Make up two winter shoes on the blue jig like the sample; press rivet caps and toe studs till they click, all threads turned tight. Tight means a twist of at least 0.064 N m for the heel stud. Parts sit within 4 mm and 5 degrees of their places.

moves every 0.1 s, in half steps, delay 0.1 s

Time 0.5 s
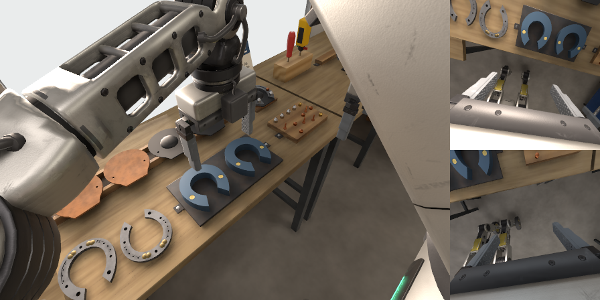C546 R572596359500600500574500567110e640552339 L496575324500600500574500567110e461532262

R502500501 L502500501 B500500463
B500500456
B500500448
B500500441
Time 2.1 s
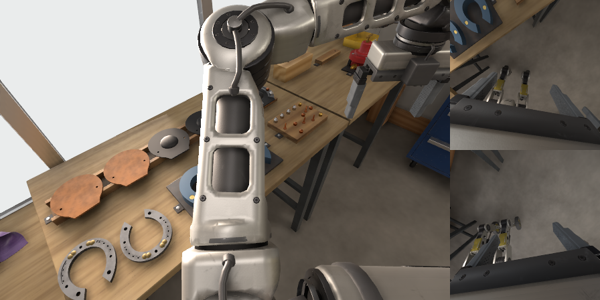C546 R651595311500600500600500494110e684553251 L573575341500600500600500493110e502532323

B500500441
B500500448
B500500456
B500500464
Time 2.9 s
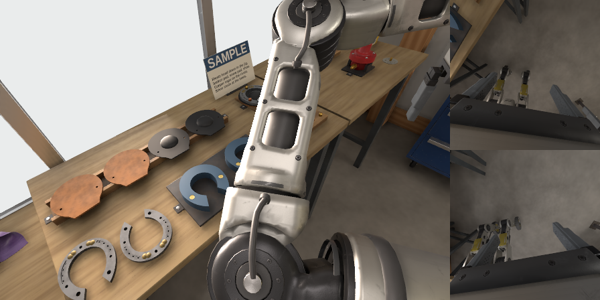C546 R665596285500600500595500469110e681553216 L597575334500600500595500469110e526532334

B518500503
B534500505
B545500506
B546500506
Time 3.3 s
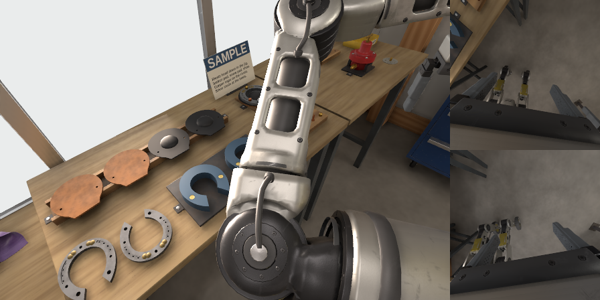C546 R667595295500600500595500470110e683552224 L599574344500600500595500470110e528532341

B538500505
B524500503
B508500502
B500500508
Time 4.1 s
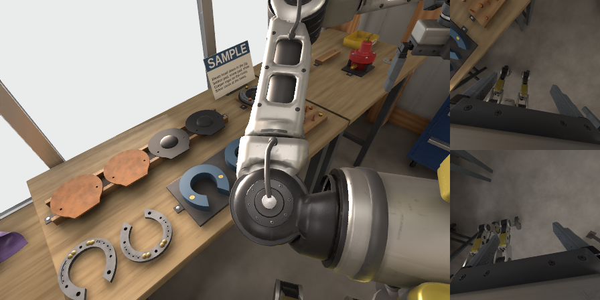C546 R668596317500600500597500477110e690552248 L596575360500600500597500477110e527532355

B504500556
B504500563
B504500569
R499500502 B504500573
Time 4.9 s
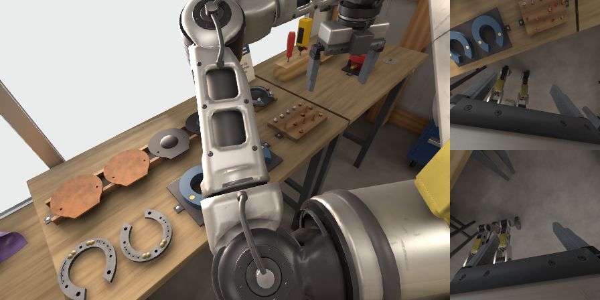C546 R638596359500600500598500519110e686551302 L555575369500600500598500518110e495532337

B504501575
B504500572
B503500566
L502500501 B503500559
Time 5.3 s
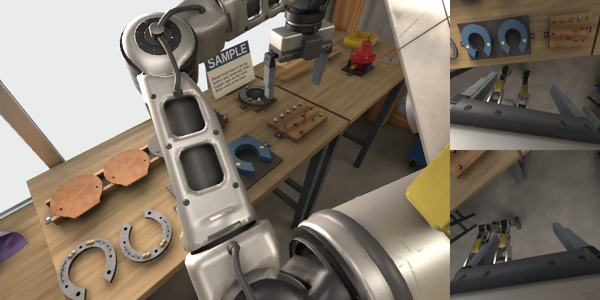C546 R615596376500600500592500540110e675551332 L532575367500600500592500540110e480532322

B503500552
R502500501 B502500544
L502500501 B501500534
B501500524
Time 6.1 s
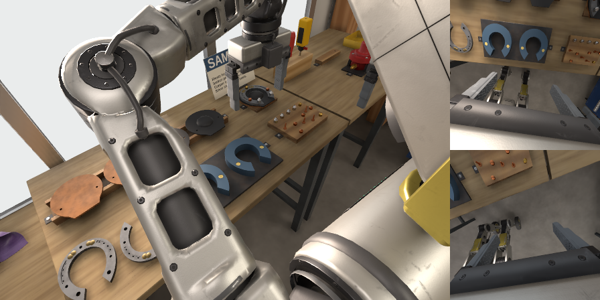C546 R594596385500600500583500556110e659552355 L514575361500600500583500556110e471532305

hold
hold
hold
L502502501501498496500
L508504502501496490500
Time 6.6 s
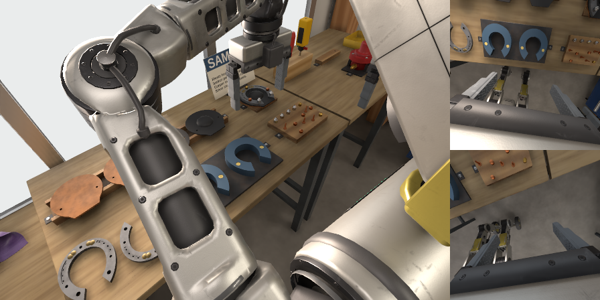C546 R594596385500600500583500556110e659552355 L514575361500600500583500556110e471532305

L512506503501492482500
L518508503502488473500
L522508504504484466500e466522488
L527504506502478457500e461526482
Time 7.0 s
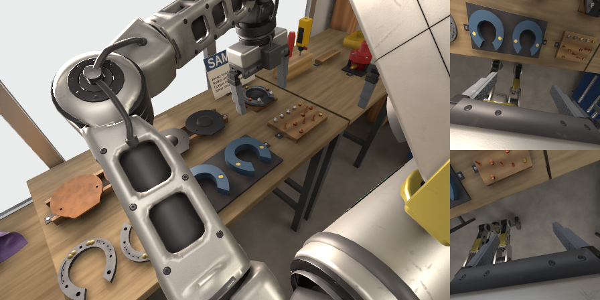C546 R594596385500600500583500556110e659552355 L518576362516599502577486562110e467536304

L529496509501472448500e456536481
L528488510499466441500e451542475
L523478513496462436500e447546468
L514466517494456429500e444556463
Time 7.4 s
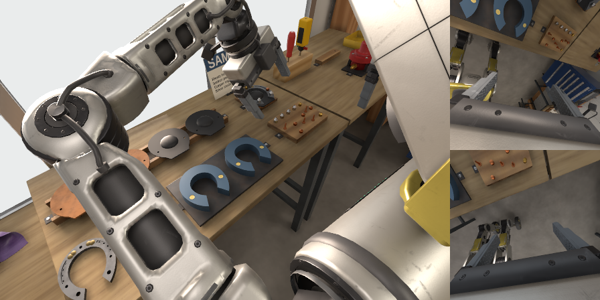C546 R594596385500600500583500556110e659552355 L524575364553584510549460577110e458543300

L501456519491452426500e445558454
L483448522486448421500e448560449
L463440527481444417500
L437440529476442413500
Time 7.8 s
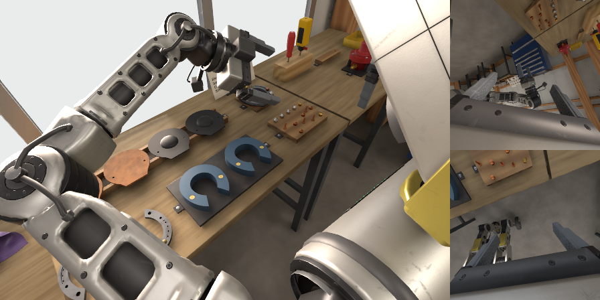C546 R594596385500600500583500556110e659552355 L522564369583545531490456589110e446555290

L412444530472440410500
L386456527470438410500
L364470522468438411500
L346488513468438411500
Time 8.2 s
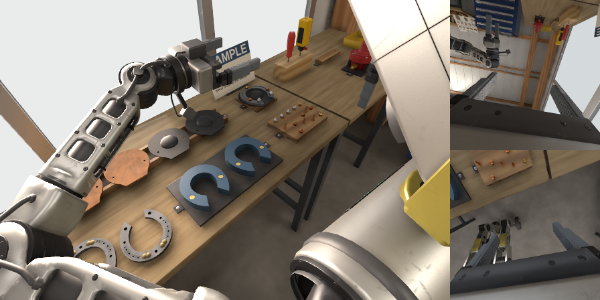C546 R594596385500600500583500556110e659552355 L501553375575500566434502575110e437569275

L335506501470438412500
L331526485471440416500
L331546471472440419500
L338562456473440423500
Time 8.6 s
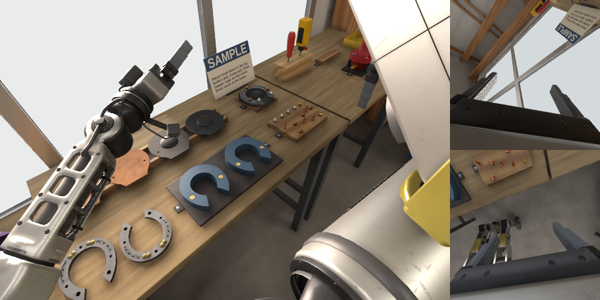C546 R594596385500600500583500556110e659552355 L464557373530483594431564534110e434577254

L350572443475440430500
L366578431477442437500
L384580422480446442500
L400578414482448449500
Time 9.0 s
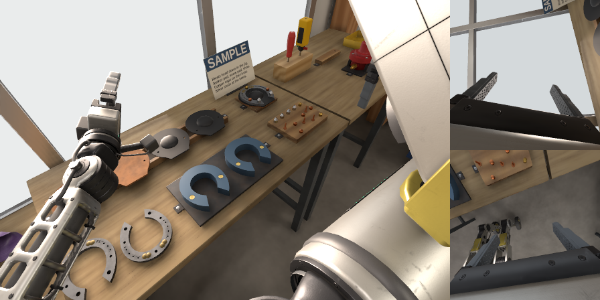C546 R594596385500600500583500556110e659552355 L433573360481499598468594495110e435578236

L417574413483450458500
L433566415486456464500
L448556422486460469500
L460546430488466476500
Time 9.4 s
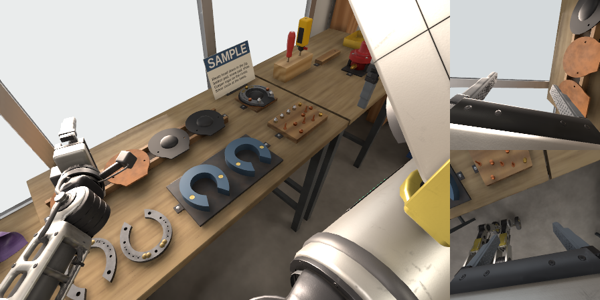C546 R594596385500600500583500556110e659552355 L416588341451521585504598478110e439575223

L472536441491472483500
L480528454493480488500
L488518469494486492500
L494508486497492495500
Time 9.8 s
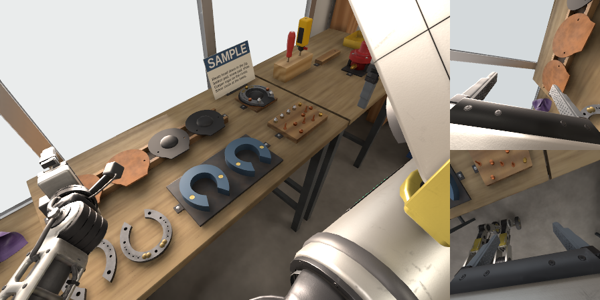C546 R594596385500600500583500556110e659552355 L410596329439533572521594475110e441572217

L499502498
L500500500
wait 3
R498500501
R493502502501498504500
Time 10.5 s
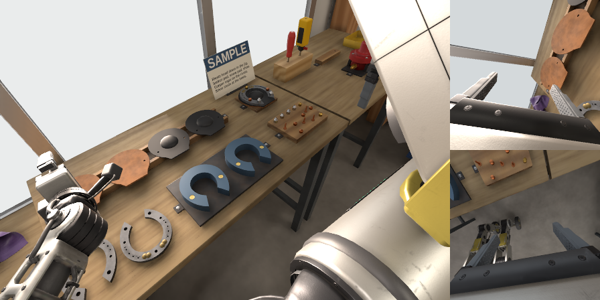C546 R594596385500600500583500556110e659552355 L410596328438534571523594474110e441571217

R488504505502498507500
R481504509503498509500e499500502
R474504511502498513500e499500502
R469504514504496516500e501506502
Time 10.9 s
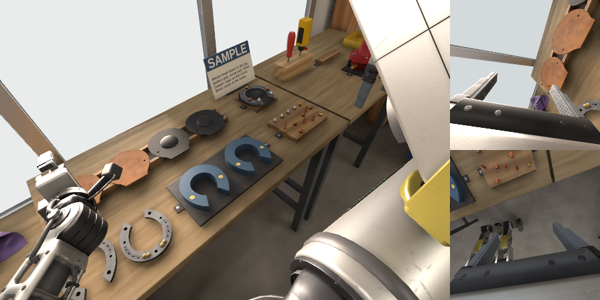C546 R592596386495600501582503557110e659553356 L410596328438534571523594474110e441571217

R466504517504494520500e499506502
R459504519508494523500e499508502
R454502522510496524500e498512506
R453498532513494527500e499510504
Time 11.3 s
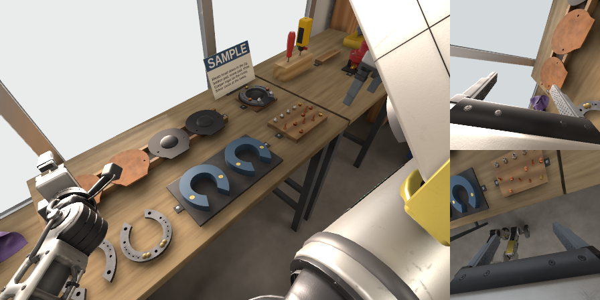C546 R584597389481598505579512561110e659554356 L410596328438534571523594474110e441571217

R453494545521490529500e502512501
R451488552527488529500e501520504
R450484556531486530500e501522504
R449478560533486531500e501520504
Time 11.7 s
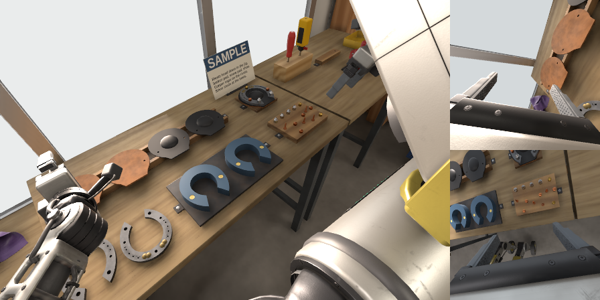C546 R574596398461590516571519568110e659557357 L410596328438534571523594474110e441571217

R450470562536488532500e501522504
R452466563541488531500e501524504
R455456562547486533500e498528506
R458450558549486531500e499528504
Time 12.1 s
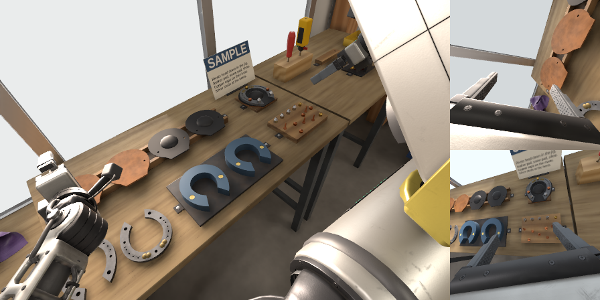C546 R563590412439572534559513579110e659561358 L410596328438534571523594474110e441572217

R463442556552488530500e498526506
R468440551556488529500e496526505
R474434546560490530500e496526505
R481430536560492528500e497528503
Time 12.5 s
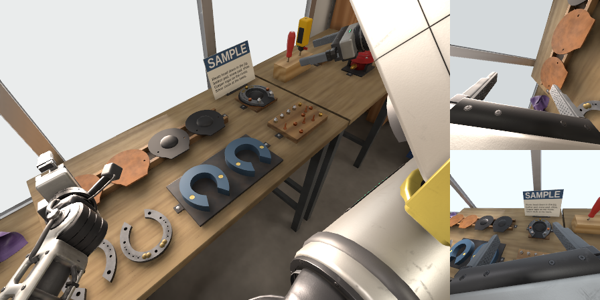C546 R555578424422539549550492586110e658567359 L410596328438534571523594474110e441571217

R486426527563494527500e496524505
R493426517567494528500e493528502
R501426504569496527500
R505434497580502513500
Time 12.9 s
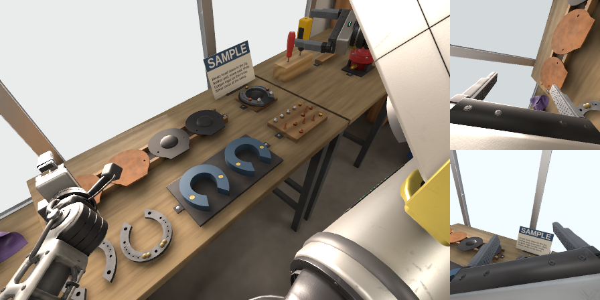C546 R552562430415497552550462578110e657573360 L410596328438534571523594474110e441571217

R498442487597508496500
R487454475607512484500e481528515
R476464462610512481500e478522518
R468474447611510483500e475524520
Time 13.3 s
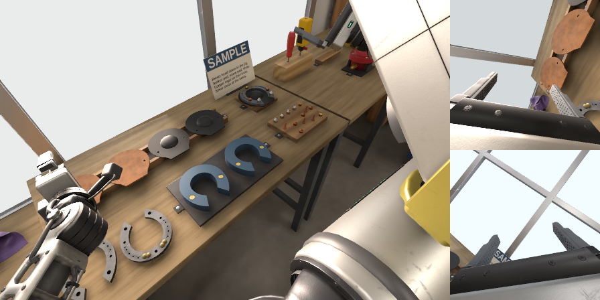C546 R551550427416464540551420533110e655580362 L410596328438534571523594474110e441571217

R459490436611508483500e472520523
R453502428613506484500e470514524
R451516421613502486500e467510526
R450532416610498487500e465506527
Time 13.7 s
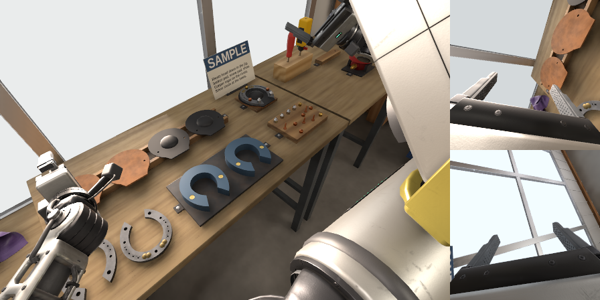C546 R542546414412453508539419456110e648584367 L410596328438534571523594474110e441571217

R449546418610494489500e465502527
R452560421609488491500e462496528
R459572427607484490500e463494527
R467582436603480491500e465488525
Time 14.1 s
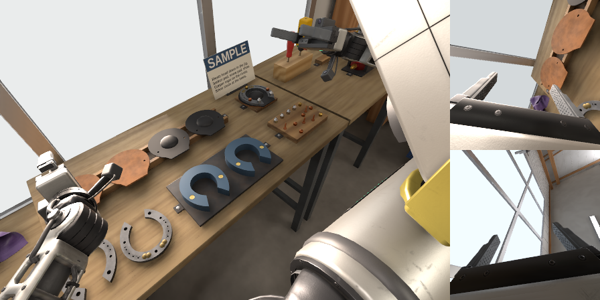C546 R531556396409470470538476411110e641584373 L410596328438534571523594474110e441571217

R474590446601476490500e463486525
R482594461597472491500e463478525
R492594477591468489500e464476523
R503592490588464486500e467476519
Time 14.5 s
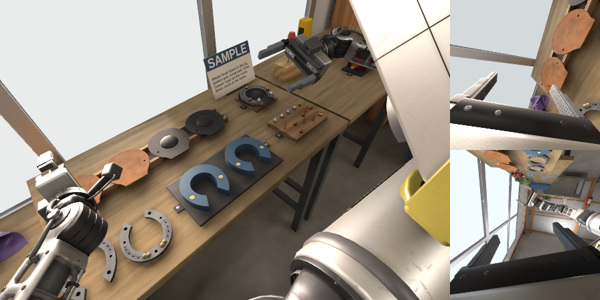C546 R525575384417510446554539425110e633581379 L410596328438534571523594474110e441571217

R512588503582464485500e468476518
R518580518576462483500e470470516
R523570528570462481500e471472514
R528560538565464480500e476470512
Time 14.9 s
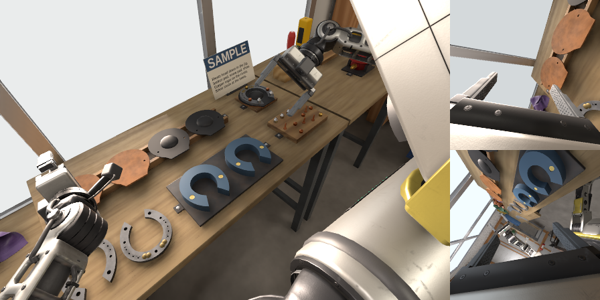C546 R527594384437554445574564478110e626576383 L410596328438534571523594474110e441571217

R532550545559464478500e479470508
R537538551553466476500e479470508
R537528551547470476500e479472506
R537518551543472475500e482476505
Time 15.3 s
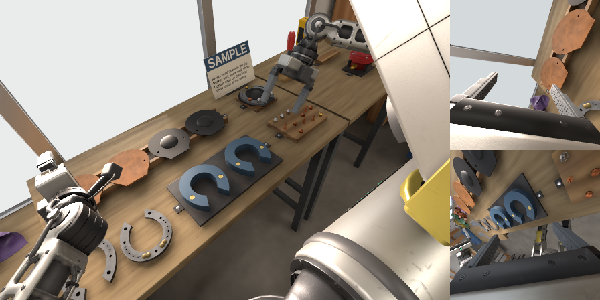C546 R534606394461584462582550527110e621569385 L410596328438534571523594475110e441571217

R535508550537474475500e480474504
R532504547532478478500
R529498542527482479500
R527494537522486482500
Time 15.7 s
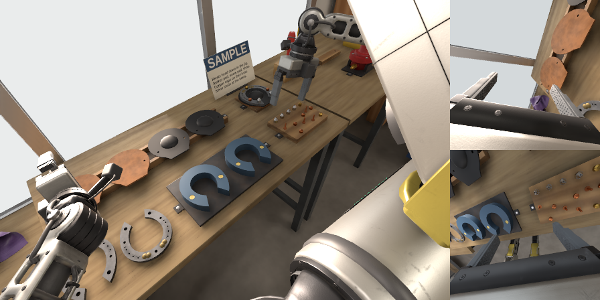C546 R542608404483597483581523554110e617564386 L410596328438534571523594474110e441572217

R524494532519488485500
R518494524514490488500
R513494519512492489500
R509496511508496494500
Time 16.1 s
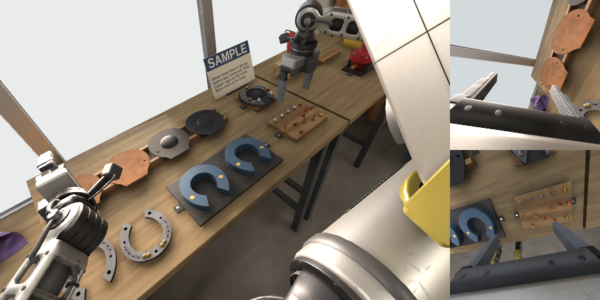C546 R548607412497600496577505564110e615562386 L410596328438534571523594474110e441572217

R505498506503498497500
Re498492499
hold
hold
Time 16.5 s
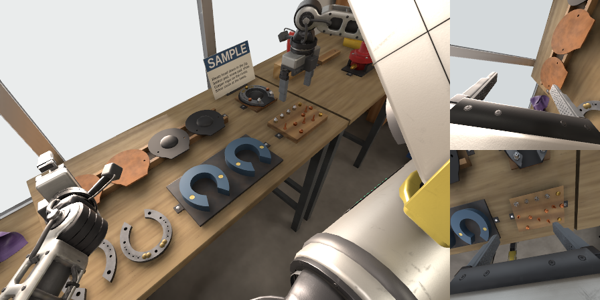C546 R549606413500600500575500566110e615560386 L410596328438534571523594474110e441572217

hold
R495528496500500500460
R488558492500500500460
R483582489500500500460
